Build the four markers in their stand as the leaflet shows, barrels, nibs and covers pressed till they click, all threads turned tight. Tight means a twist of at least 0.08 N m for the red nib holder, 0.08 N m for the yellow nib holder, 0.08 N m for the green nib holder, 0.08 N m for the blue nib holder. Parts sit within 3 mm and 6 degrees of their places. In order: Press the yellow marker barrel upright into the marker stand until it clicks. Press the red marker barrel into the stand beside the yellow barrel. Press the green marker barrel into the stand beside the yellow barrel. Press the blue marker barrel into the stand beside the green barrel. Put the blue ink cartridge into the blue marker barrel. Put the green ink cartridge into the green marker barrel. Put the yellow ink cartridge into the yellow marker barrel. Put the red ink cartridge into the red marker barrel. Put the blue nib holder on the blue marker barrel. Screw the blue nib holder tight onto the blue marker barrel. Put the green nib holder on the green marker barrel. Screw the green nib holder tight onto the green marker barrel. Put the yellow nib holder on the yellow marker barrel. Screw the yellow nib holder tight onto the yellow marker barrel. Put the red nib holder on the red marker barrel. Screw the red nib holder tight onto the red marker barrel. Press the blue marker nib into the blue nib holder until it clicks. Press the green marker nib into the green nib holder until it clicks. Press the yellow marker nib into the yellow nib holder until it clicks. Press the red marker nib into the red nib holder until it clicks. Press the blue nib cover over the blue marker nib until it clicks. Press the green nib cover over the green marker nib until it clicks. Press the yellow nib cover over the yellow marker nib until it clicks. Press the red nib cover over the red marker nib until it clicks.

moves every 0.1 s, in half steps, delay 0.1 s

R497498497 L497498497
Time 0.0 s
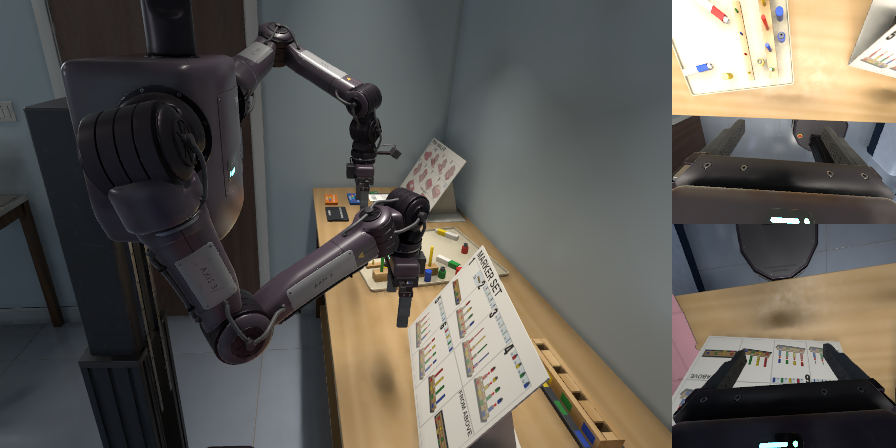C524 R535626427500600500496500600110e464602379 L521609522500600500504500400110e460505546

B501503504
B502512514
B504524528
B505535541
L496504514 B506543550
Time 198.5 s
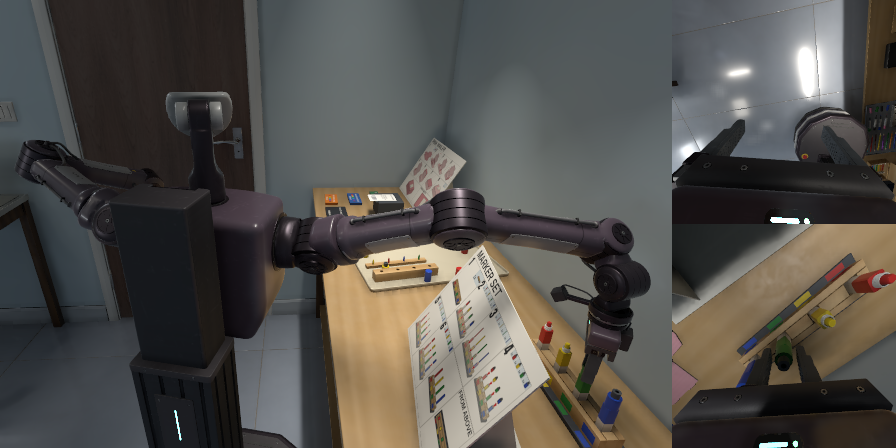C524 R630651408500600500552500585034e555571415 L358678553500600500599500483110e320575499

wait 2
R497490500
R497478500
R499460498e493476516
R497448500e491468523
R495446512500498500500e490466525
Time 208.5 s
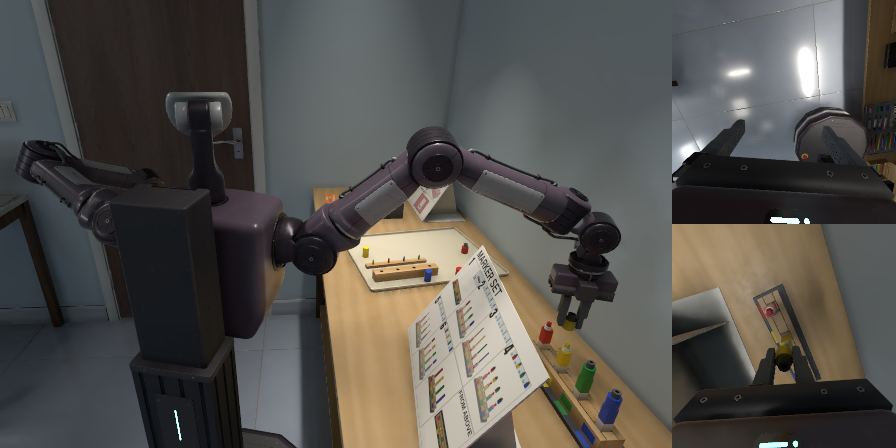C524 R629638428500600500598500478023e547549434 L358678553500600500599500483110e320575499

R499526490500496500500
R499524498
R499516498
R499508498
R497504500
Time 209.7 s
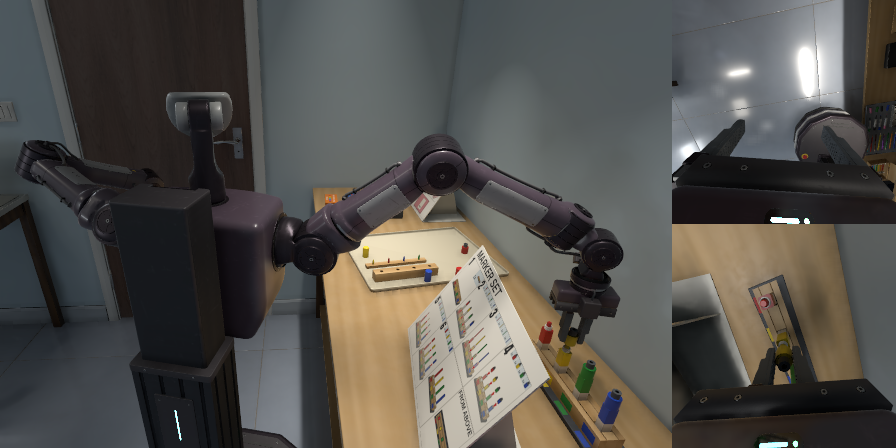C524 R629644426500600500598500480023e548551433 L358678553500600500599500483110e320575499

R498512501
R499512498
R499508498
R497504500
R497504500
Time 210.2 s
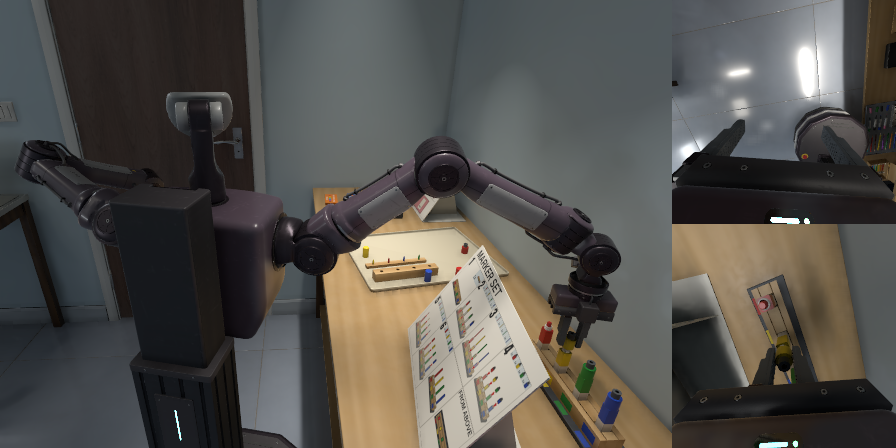C524 R629648427500600500598500480023e549553433 L358678553500600500599500483110e320575499

R499504498
R499504498
R499502498502506499500
R497500497502542499500
R499502498500582500500
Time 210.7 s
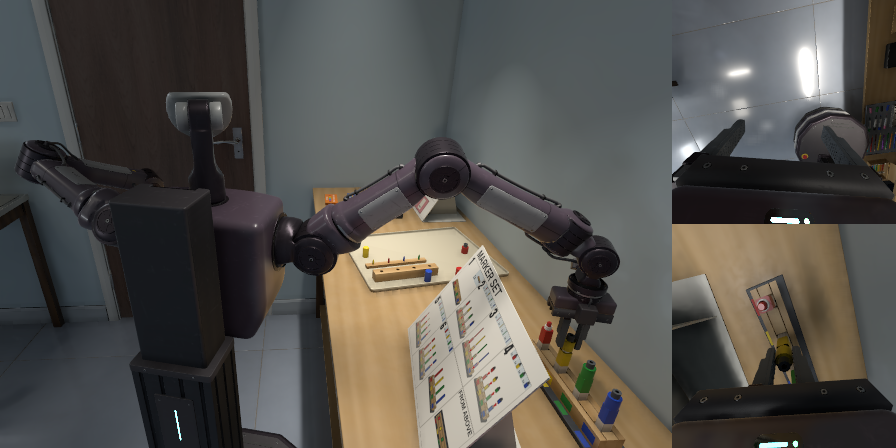C524 R629649427500600500597500474023e550553431 L358678553500600500599500483110e320575499

R499502498500600500500
R499502498500602500500
R499502498500602500500
R499502498500602500500
R499502498500602500500
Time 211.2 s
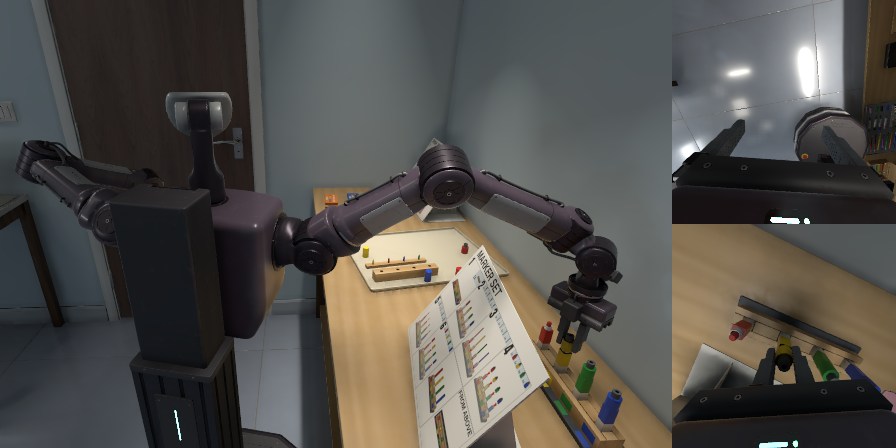C524 R630649427500600500536500407023e551557426 L358678553500600500599500483110e320575499

R499502498502602499500
R499502498502602499500
R499502498503602500500
R499502498503602500500
R499502498500602500500
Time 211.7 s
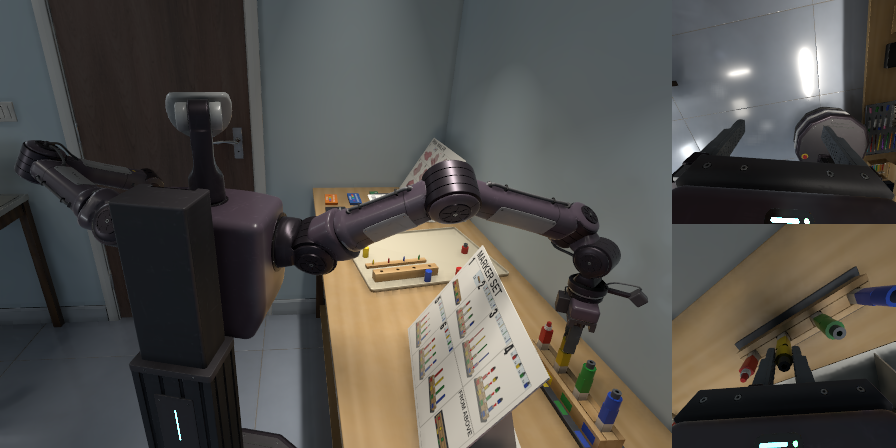C524 R629649426500600500451500413023e553562422 L358678553500600500599500483110e320575499

R499502498500602500500
R497500500502596499500e505516488
R498500501502572499500
R500500500502548499500e499500498
R500500500502536499500
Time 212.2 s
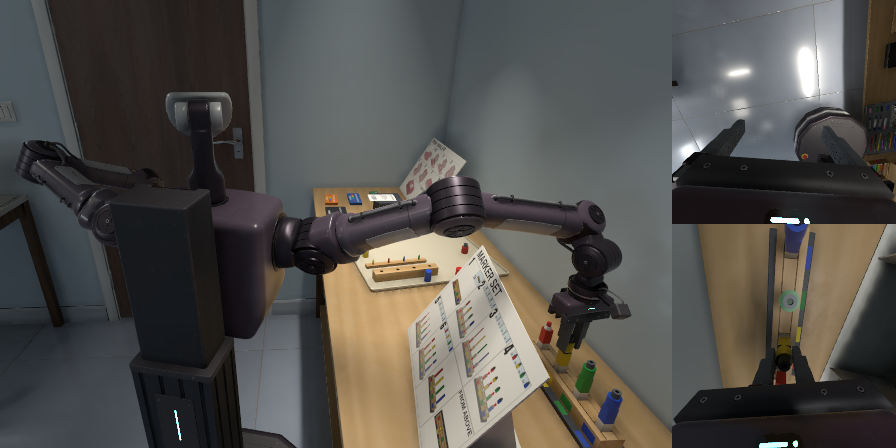C524 R629649426500600500401500486023e554566419 L358678553500600500599500483110e320575499

R500500500502534499500
R500500500502534499500
R500500500502538499500e498496501
R500500500502562499500e497492503
R499500498500582500500e499500498
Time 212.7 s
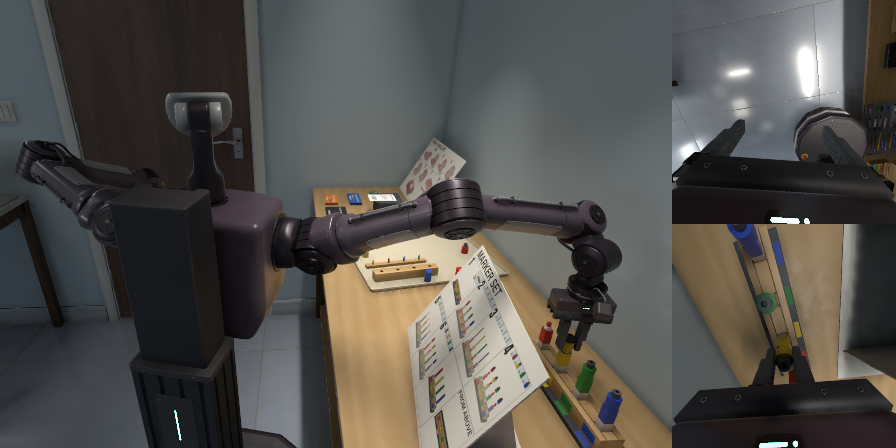C524 R629649426500600500401500517023e554567419 L358678553500600500599500483110e320575499

R500500500500570500500e500504497
R500500500502548499500e499498498
R499500498502536499500
R499500498500532500500e499500498
R500500500500532500500
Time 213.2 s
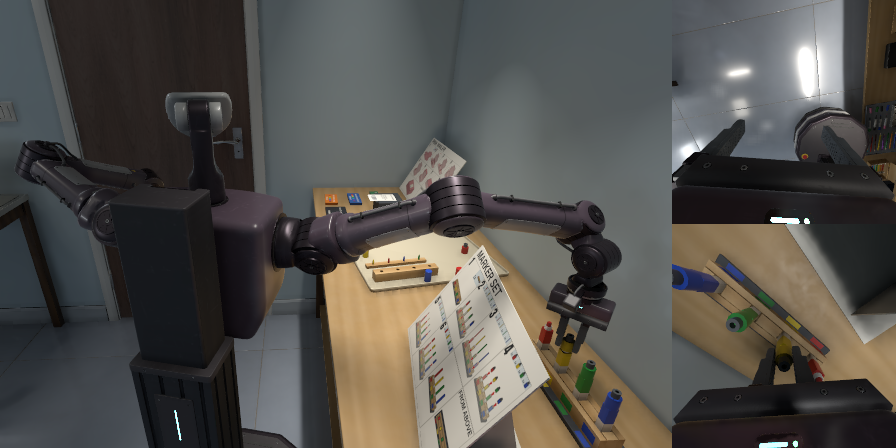C524 R629649426500600500428500570023e554566418 L358678553500600500599500483110e320575499

R500500500500534500500e498500501
R499500498500534500500
R499500498500534497500
R499500498502532499500e499496498
R499500498500532500500
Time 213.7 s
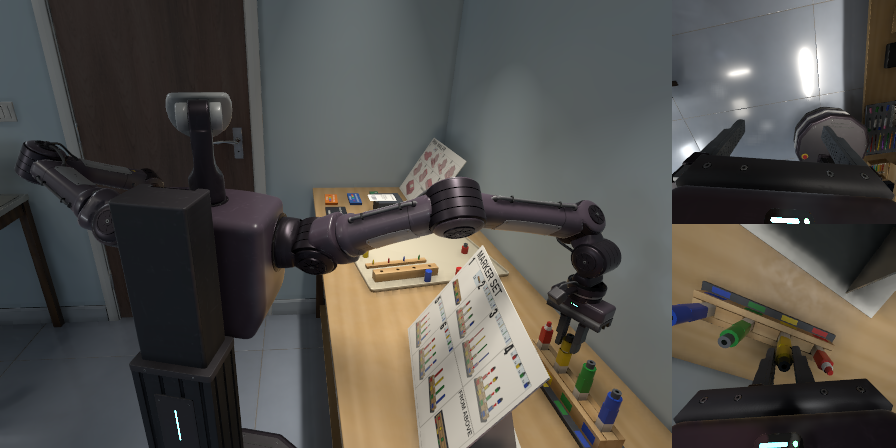C524 R629649427500600500454500589023e554566418 L358678553500600500599500483110e320575499

R500500500500534500500e500498503
R500500500500538500500
R499500498500562500500e500502500
R499500498502584499500e500502497
R499500498500570500500
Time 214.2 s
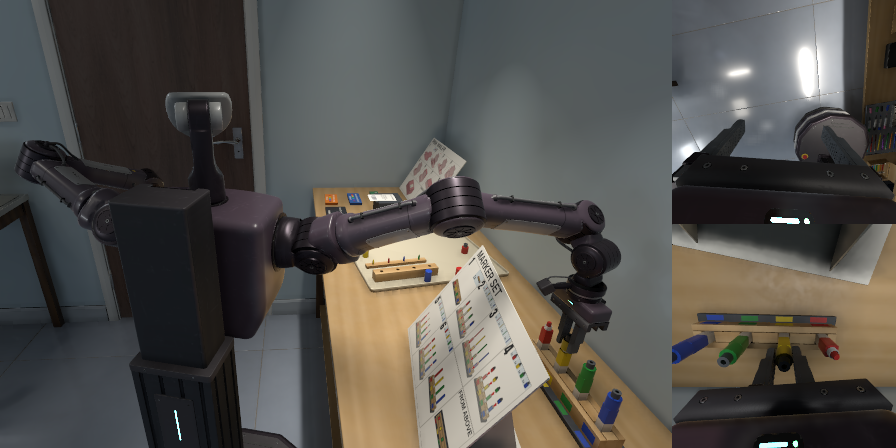C524 R629649427500600500499500600023e554566418 L358678553500600500599500483110e320575499

R499500498500546500500e501500502
R499500498500536500500
R499500498500534500500
R499500498500534500500
R499500498500532500500
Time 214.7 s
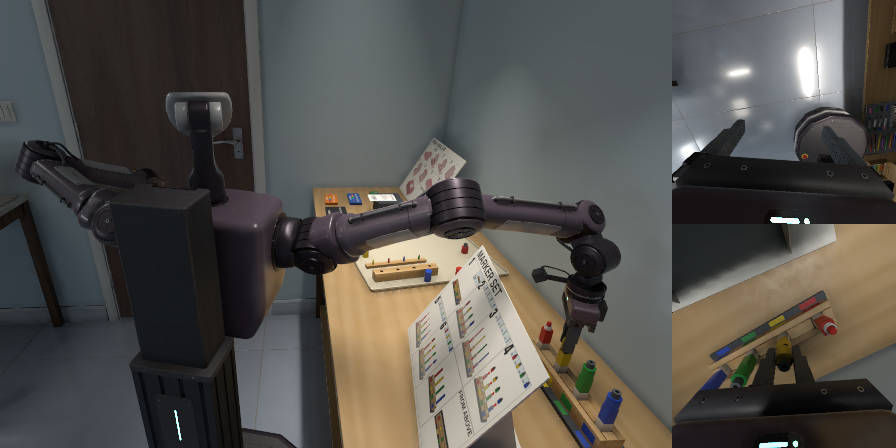C524 R629649427500600500539500592023e555567418 L358678553500600500599500483110e320575499

R499500498500520500500
hold
hold
R500500497500498500511
R500500497500492500500
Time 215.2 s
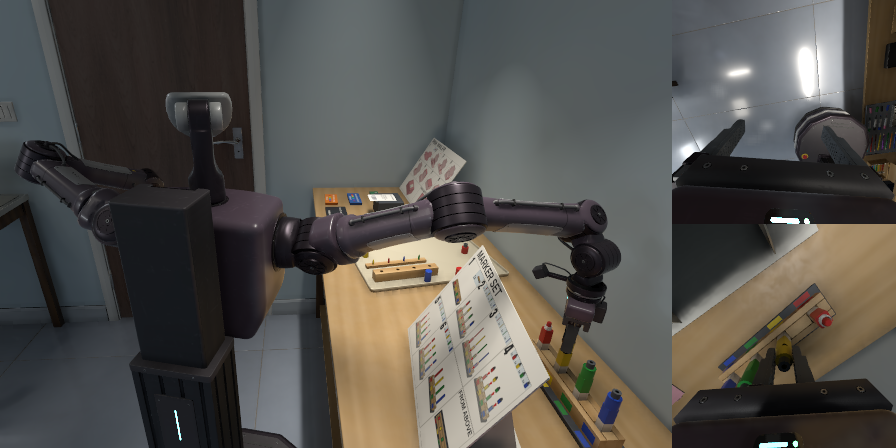C524 R629649427500600500552500585023e555568417 L358678553500600500599500483110e320575499

R500500497502452499500
R500500497502408499500e492474512
R499498498499388498500
R497496500499384498500
R497498500500386500500
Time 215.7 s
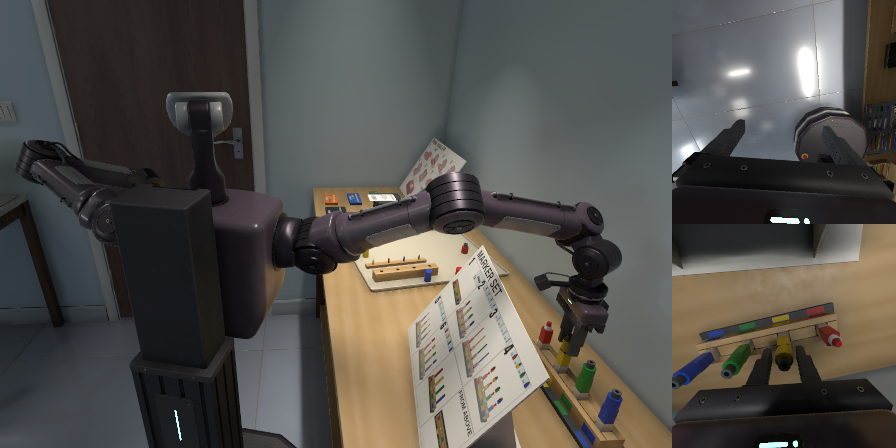C524 R629650427500600500496500600034e554564420 L358678553500600500599500483110e320575499

R497498497500386500500
R499498498500386500500
R499498498500386500500
R499498498502384499500e491476526
R497496497502386499500
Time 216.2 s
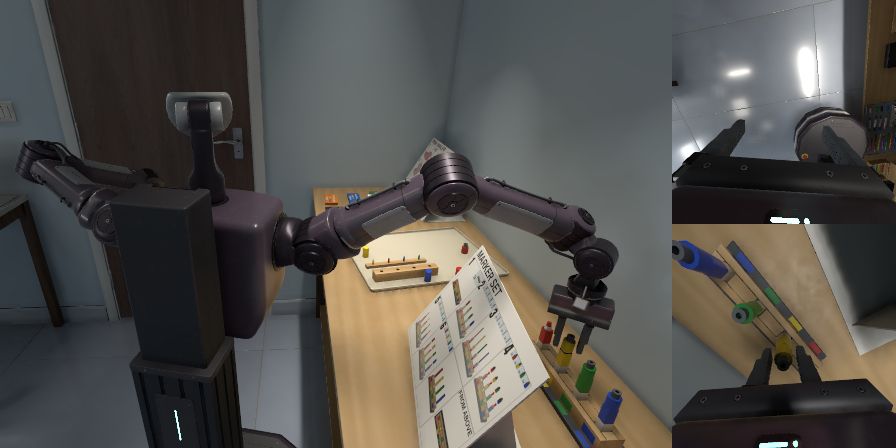C524 R629650427500600500405500532034e551556427 L358678553500600500599500483110e320575499

R496496498500386500500
R499498498500384500500
R499500498502386499500
R499498498502386499500
R499498498500386500500
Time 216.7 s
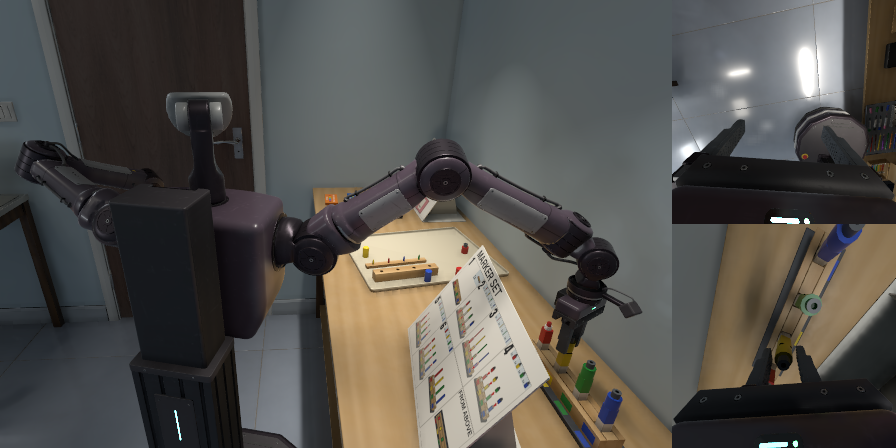C524 R629650427500600500429500430034e550553433 L358678553500600500599500483110e320575499

R499498498500386500500
R499498498502386499500
R497498500502386499500
R499498498500386500500
R499496498500386500500
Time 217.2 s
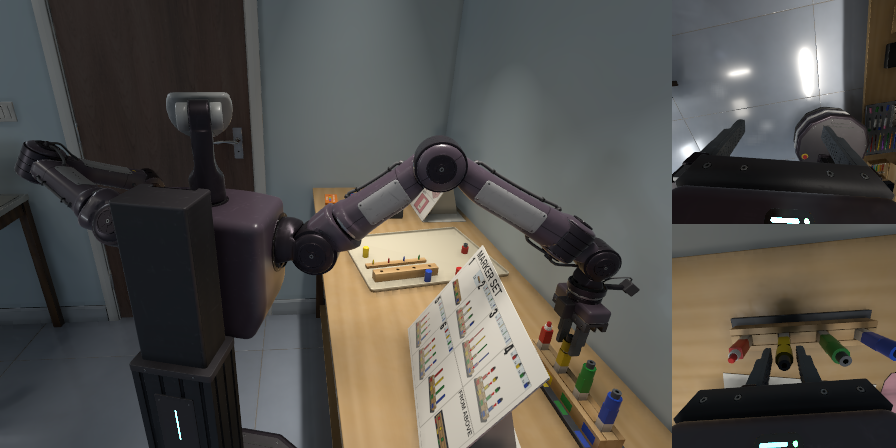C524 R629650427500600500530500405034e551553441 L358678553500600500599500483110e320575499

R499498498502386499500
R497498497502386499480
R499498498500386500500
R499498498501394502500e516524525
R499500498501434502500
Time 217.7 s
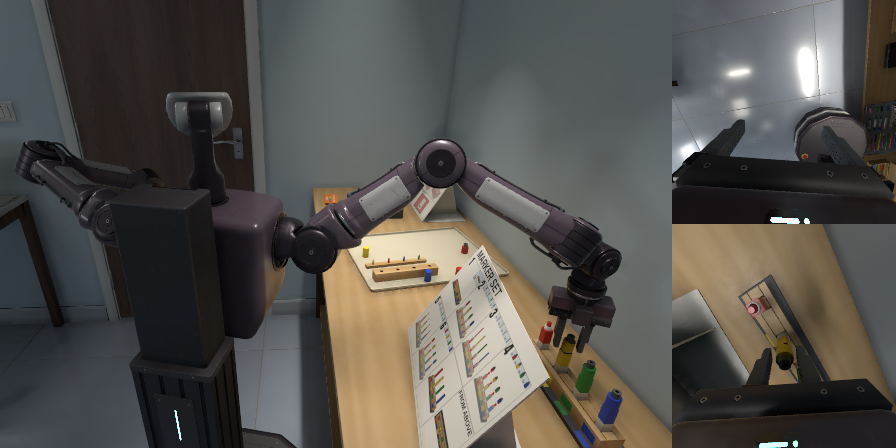C524 R629649427501600500599499483030e554556447 L358678553500600500599500483110e320575499

R497500500500486500500
R497500500500546500500
R499500498500594500500
R499500498502612499500
R497500500502614499500
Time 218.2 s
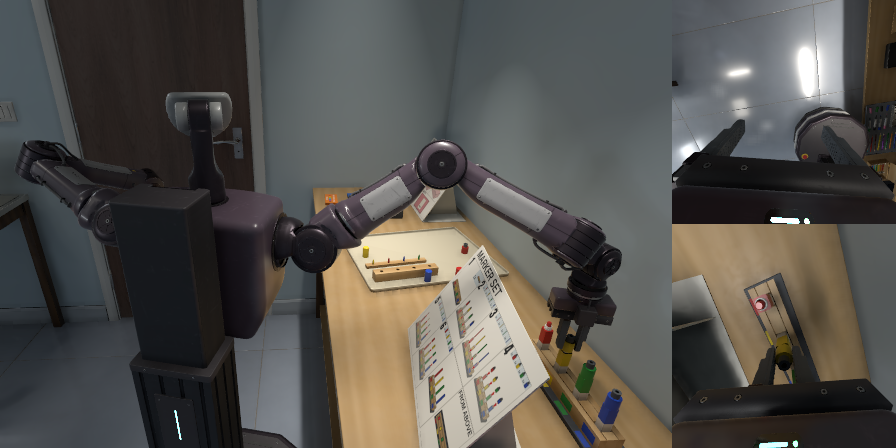C524 R629649427500600499590500456023e552555445 L358678553500600500599500483110e320575499

R497500500502616499500
R500500500502616499500
R500500500502614499500
R500500500502614499500
R500500500502614499500
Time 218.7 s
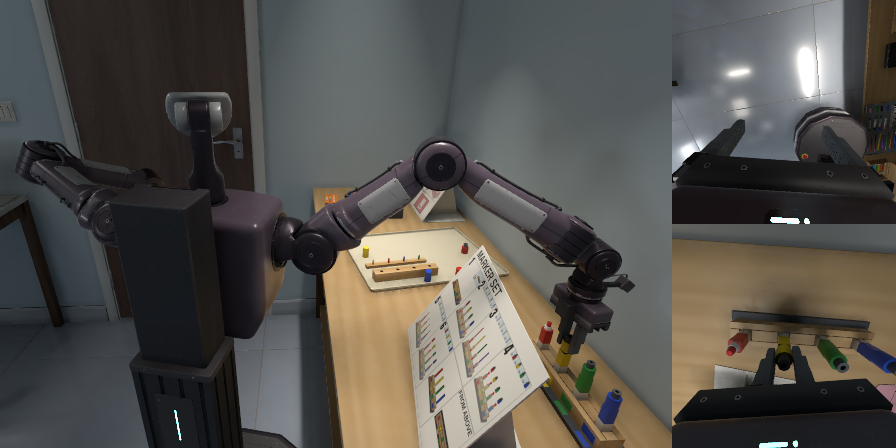C524 R629649426500600500502500400023e550552438 L358678553500600500599500483110e320575499

R500500500502614499500
R500500500502616499500
R500500500500616500500
R500500500500614500500
R500500500502614499500
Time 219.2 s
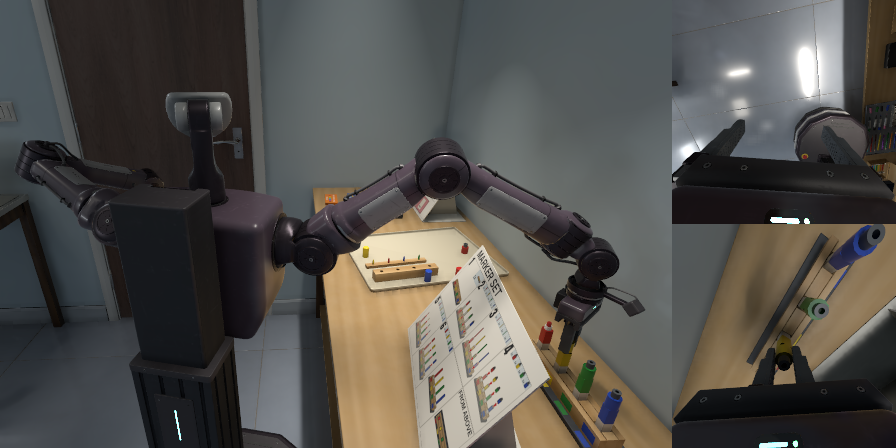C524 R629649427499600500411499453023e550554430 L358678553500600500599500483110e320575499

R500500500502614499500
R500500500502614499500
R502500499500614500500
R502500499500614500500e508520482
R500500500499614498500
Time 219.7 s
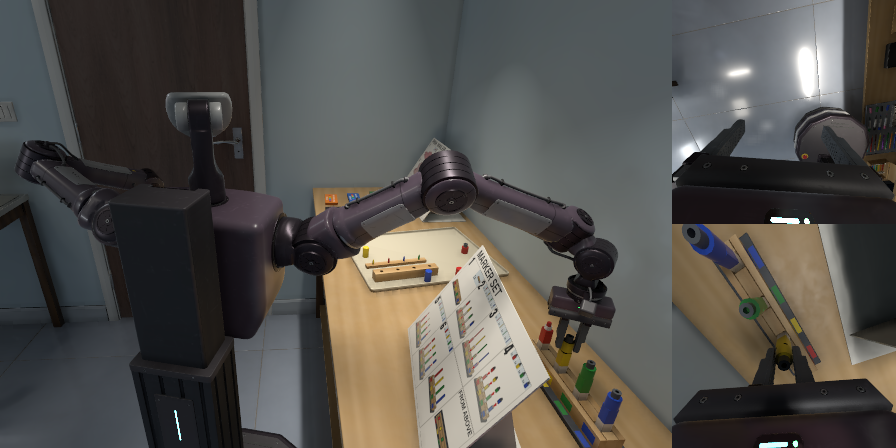C524 R629650427499600500418500558023e552559424 L358678553500600500599500483110e320575499

R499500498500614497500
R500500497502616499500
R500500497502616499511
R500500497500614500500
R499500498500606500500e508524491
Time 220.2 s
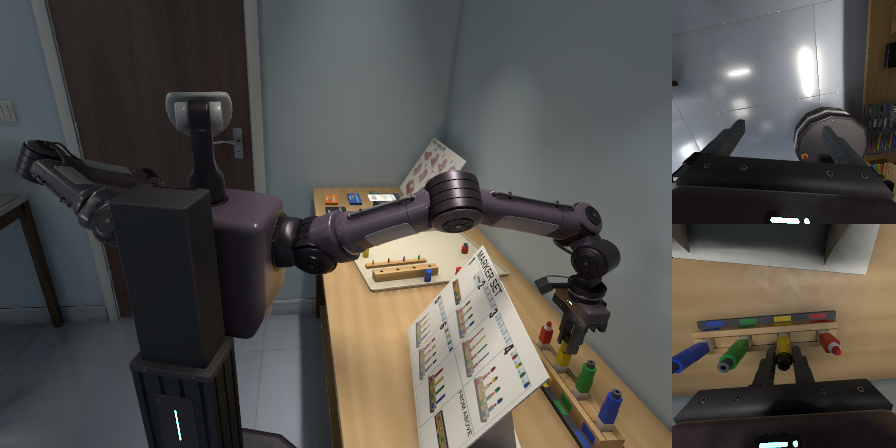C524 R629650427500600500504500600023e554565419 L358678553500600500599500483110e320575499

R499500498500566500500
R499498498502514499500
R499498498502454499500
R499498498500408500500
R499498498500388500500
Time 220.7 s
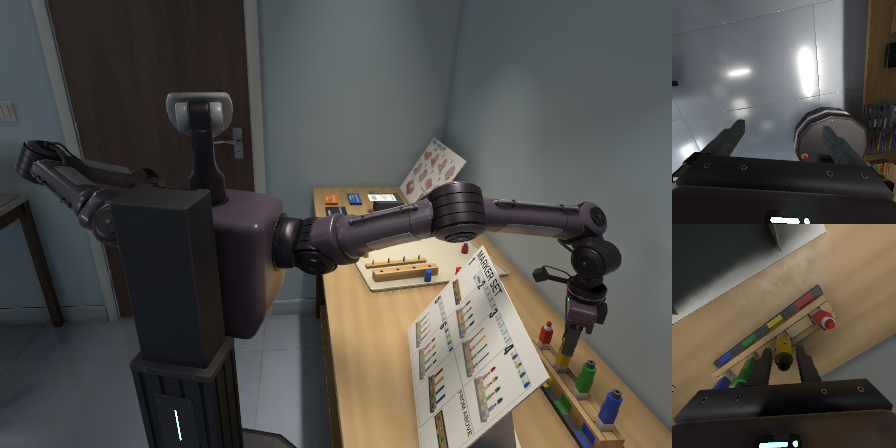C524 R629650427500600500529500596034e554567419 L358678553500600500599500483110e320575499

R499498498500384500500
R499496498500384500500e487468522
R497496497502384499500
R496498498502386499500
R497498500500386500500
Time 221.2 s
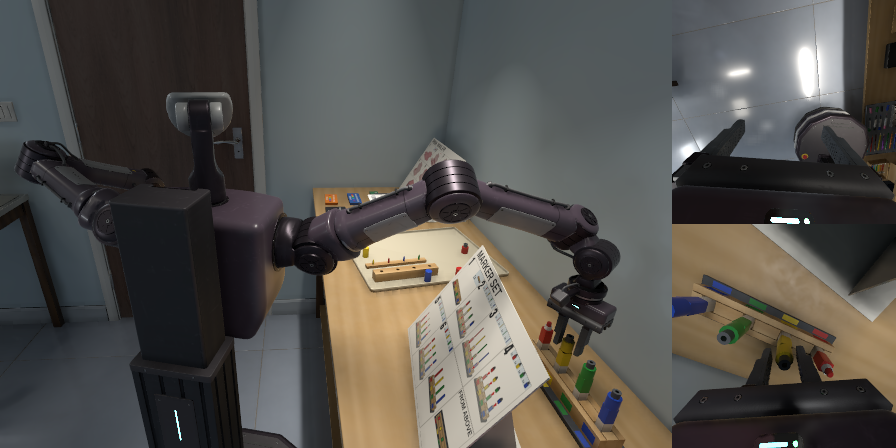C524 R629650427500600500428500569034e552559424 L358678553500600500599500483110e320575499

R499498498499386498500
R499498498502386499500
R497498497500386500500
R499498498500386500500
R497498500500386500500
